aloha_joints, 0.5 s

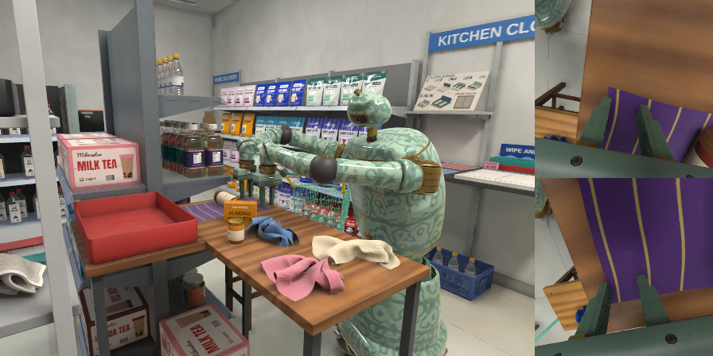R joints 136 43 -116 91 -103 97 -95, 615 -263 19, 0 0 -100, 95 32 0, 32. L joints 115 -11 -84 63 130 -119 42, 565 -111 22, 1 1 -100, 95 31 1, 32. Torso joints 105. Base. Camera 915 1070 374, -28 -94 -20, -96 28 2
[2.012, -0.191, -1.465, 1.093, 2.270, -2.078, 0.740, 0.29, 2.367, 0.752, -2.022, 1.592, -1.794, 1.692, -1.665, 0.29, 0.105, 0.000, 0.000, 0.000]

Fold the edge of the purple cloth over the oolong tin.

[1.990, -0.192, -1.470, 1.092, 2.244, -2.062, 0.730, 0.29, 2.343, 0.753, -2.022, 1.591, -1.801, 1.669, -1.653, 0.29, 0.105, 0.000, 0.000, 0.000]
